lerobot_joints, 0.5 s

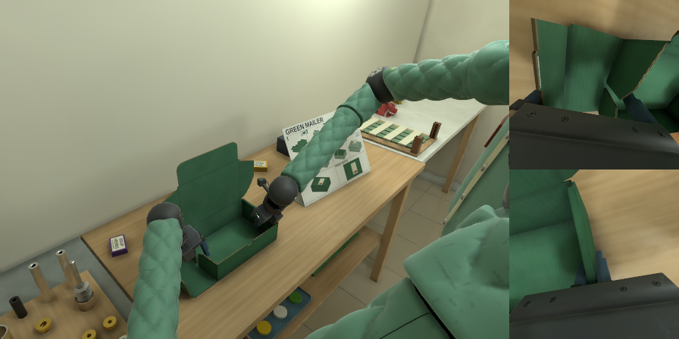R joints 66 43 -110 111 28 -68 102, 670 -176 23, 45 -10 -89, -20 -98 0, 9. L joints 36 32 -56 93 58 -83 35, 725 99 30, -5 -24 -97, -20 -95 25, 110. Torso joints 874. Base. Camera 211 551 770, 47 -71 -53, -83 -56 2
{"right_j1.pos": 66.1, "right_j2.pos": 42.9, "right_j3.pos": -109.6, "right_j4.pos": 111.0, "right_j5.pos": 28.1, "right_j6.pos": -68.2, "right_j7.pos": 102.3, "right_grip.pos": 8, "left_j1.pos": 36.1, "left_j2.pos": 31.5, "left_j3.pos": -55.7, "left_j4.pos": 93.5, "left_j5.pos": 58.0, "left_j6.pos": -82.8, "left_j7.pos": 35.0, "left_grip.pos": 100, "t1.pos": 874.1, "forward.pos": 0.0, "left.pos": 0.0, "turn_left.pos": 0.0}

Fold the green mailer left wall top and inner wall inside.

{"right_j1.pos": 65.9, "right_j2.pos": 42.7, "right_j3.pos": -109.7, "right_j4.pos": 110.8, "right_j5.pos": 27.1, "right_j6.pos": -68.3, "right_j7.pos": 102.8, "right_grip.pos": 7, "left_j1.pos": 37.8, "left_j2.pos": 31.5, "left_j3.pos": -55.4, "left_j4.pos": 97.0, "left_j5.pos": 59.3, "left_j6.pos": -85.7, "left_j7.pos": 38.1, "left_grip.pos": 100, "t1.pos": 874.7, "forward.pos": -0.1, "left.pos": -0.1, "turn_left.pos": 0.0}
